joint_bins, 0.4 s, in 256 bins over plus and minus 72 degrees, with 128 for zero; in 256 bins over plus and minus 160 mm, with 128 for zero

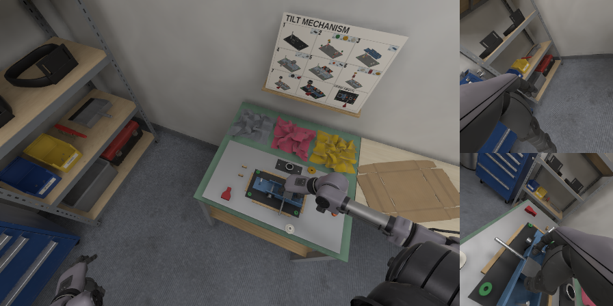R joints -36 44 110 52 -33 -27, 290 -404 834, 3 -3 -100, 85 52 1, 29, tips 15 16 124, 23 77 126, 5 43 74, -11 40 66, -27 38 60. L joints -5 14 106 11 -63 4, 456 339 889, 0 0 -100, -100 0 0, 96, tips 15 12 123, 26 -105 124, 5 -106 125, -16 -106 122, -40 -102 103. Torso joints 571. Base. Head -36 60. Camera 214 -39 1668, 41 -29 -87, -58 -81 0

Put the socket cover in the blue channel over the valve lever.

122 136 134 124 132 140 77 128 128 128 128 128 128 128 128 128 128 128 128 128 128 128 128 128 128 128 128 128 255 128 128 128 128 128 128 128 128 128 128 128 128 128 128 128 128 128 128 128 128 128
